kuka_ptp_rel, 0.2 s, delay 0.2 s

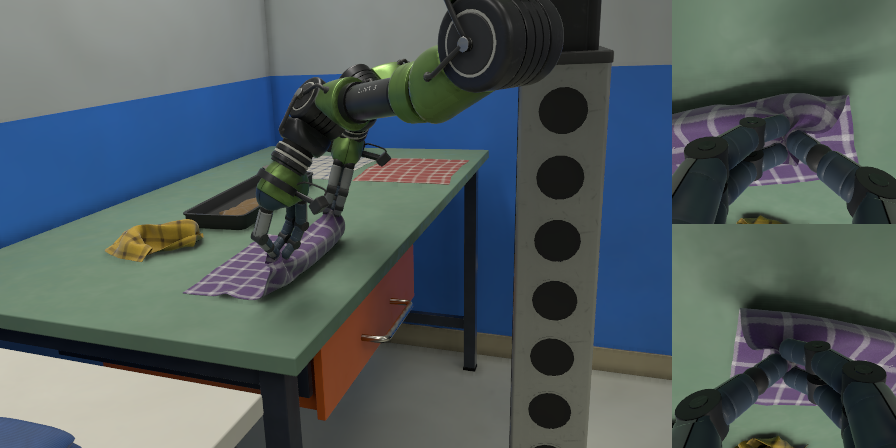R joints -48 -29 111 -37 -90 -49, 283 -110 880, 25 18 -95, -28 95 10, 0, tips 0 -6 145, 12 6 147, -12 6 147. L joints -37 -30 110 -38 -74 -67, 306 125 874, 21 -22 -95, 49 87 -10, 0, tips 0 11 145, 12 -4 147, -12 -4 146. Torso joints 787. Base. Camera -69 1060 1204, 27 -92 -28, -96 -27 -5

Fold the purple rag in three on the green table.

R: PTP_REL {A1 2.48, A2 2.03, A3 -2.42, A4 0.43, A5 0.58, A6 -3.36}
L: PTP_REL {A1 1.14, A2 1.80, A3 -2.13, A4 0.12, A5 -0.25, A6 -1.62}
L: GRIP(0.5)
